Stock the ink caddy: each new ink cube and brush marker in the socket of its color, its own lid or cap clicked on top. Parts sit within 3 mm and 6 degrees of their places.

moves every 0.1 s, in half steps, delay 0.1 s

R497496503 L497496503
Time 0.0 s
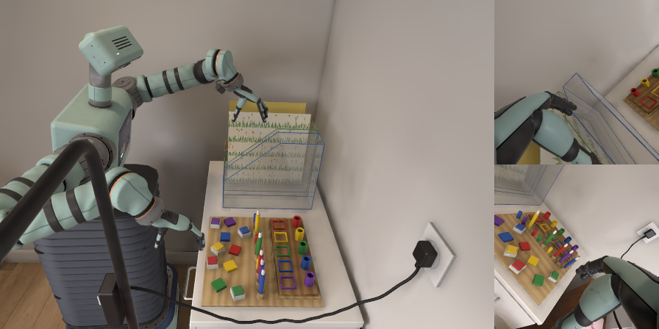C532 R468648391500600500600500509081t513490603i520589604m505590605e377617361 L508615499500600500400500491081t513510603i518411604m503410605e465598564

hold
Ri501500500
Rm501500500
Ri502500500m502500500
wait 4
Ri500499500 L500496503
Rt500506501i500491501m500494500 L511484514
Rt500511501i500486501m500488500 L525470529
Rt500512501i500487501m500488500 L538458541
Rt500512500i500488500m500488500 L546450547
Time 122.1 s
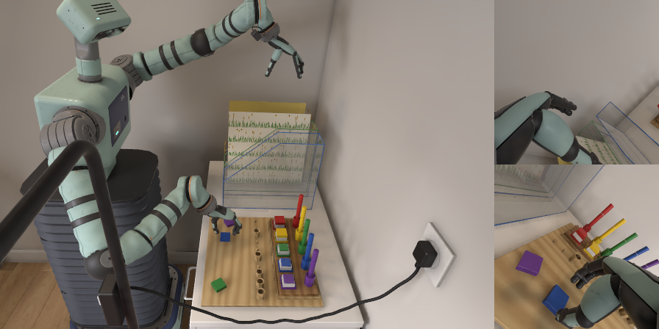C532 R493690447504600500600496501042t513512604i520566606m506567605e424657387 L533579505500600500400500497081t513510603i518411604m503410605e465570555

R496524504500500497500t500503500i500497500m500497500
R496526504t500505500i500495500m500495500
R496520501t500505500i500495500
R497510500t500505500i500494500m500495500
Rt500504500i500494500m500495500
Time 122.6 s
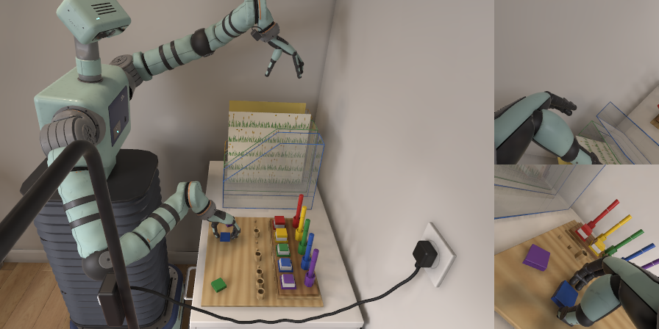C532 R492696448505600500600495501033t513516604i520562606m506562605e422659388 L532579505500600500400500497081t513510603i518411604m503410605e465570555

Rt500504500i500494500m500495500
Rt500501500i500498500m499500500
R500496500t501507499i500496499m499498499
R506486497t501513497i499494498m499495498
R516474490t501517495i499492497m500493497
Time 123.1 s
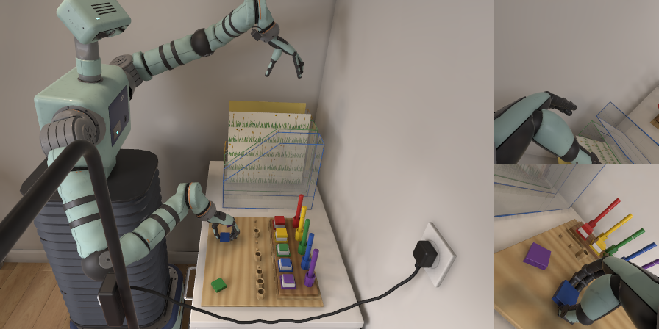C532 R493695447505600500600495501028t513518605i520558606m505559605e422659387 L532579505500600500400500497081t513510603i518411604m503410605e465570555

R534472478m500493498
R554478464t501517496i499490498m500492498
R570478454
R578476449
R581476446500498500500
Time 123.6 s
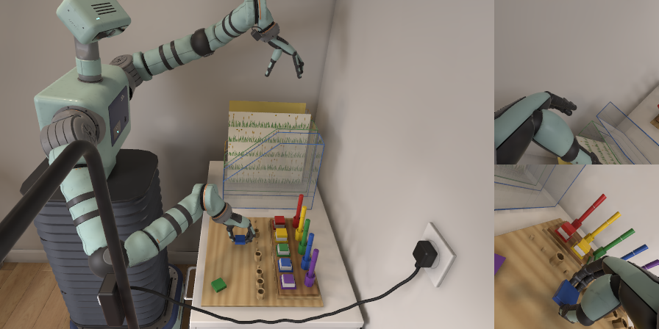C532 R509689437505600500600495501027t512519604i520558606m505558605e430651384 L533579505500600500400500497081t513510603i518411604m503410605e465570555

R581476446
R583476444
R578478446
R571480453499498499500
R561484460
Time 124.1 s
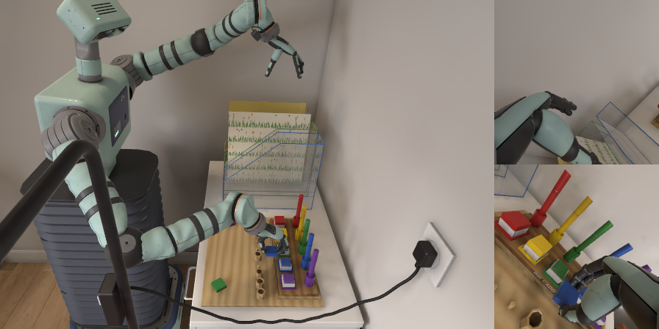C532 R532684421504600500600496503027t512519604i520558606m505558605e441642385 L533579505500600500400500497081t513510603i518411604m503410605e465570555

R543494472
R523502486
R507502496
hold
hold
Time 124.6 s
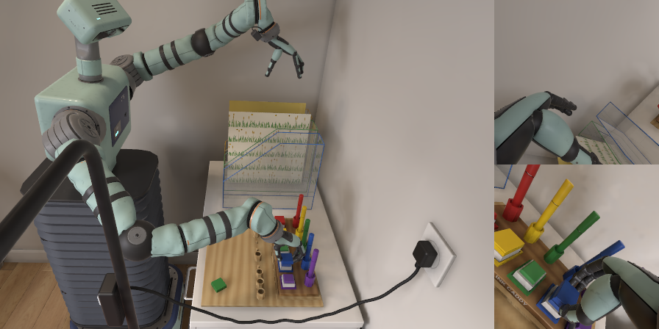C532 R539684417504600500600496503027t512519604i520558606m505558605e445640387 L532579505500600500400500497081t513510603i518411604m503410605e465569555

hold
hold
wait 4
R496504501500502500500
R494510503503506500500
R497512503
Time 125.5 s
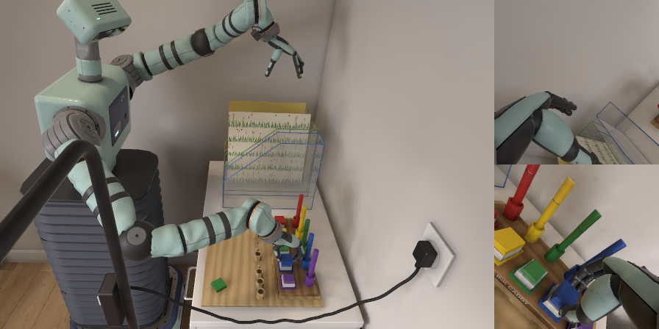C532 R538686417504600501600496501027t512519604i520558606m505558605e444641387 L532579505500600500400500497081t513510603i518411604m503410605e465570555

R499510501t502513497i499493498m500494498
R497506503t501504499i500498499m500498499
Rt500499500i500501500m500501500
Rt500499500i500501500
Rt500498500i500502500m500502500
Rt500498500i500502500m500502500
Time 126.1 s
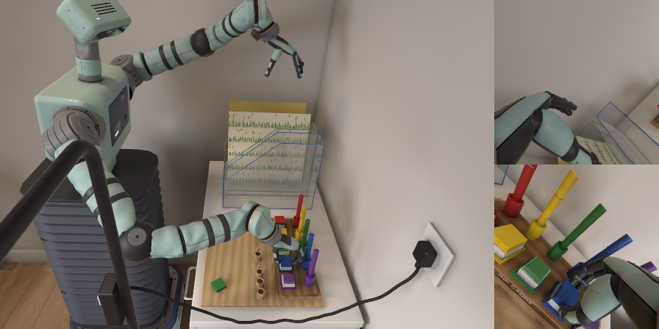C532 R538688417504600501600496500030t512517604i520559606m506560605e444642388 L532579505500600500400500497081t513510603i518411604m503410605e465570555

Rt500497500i500503500m500504500
Rt500498500i500504500m500503500
Rt500499500
Rt501501500i500501500
hold
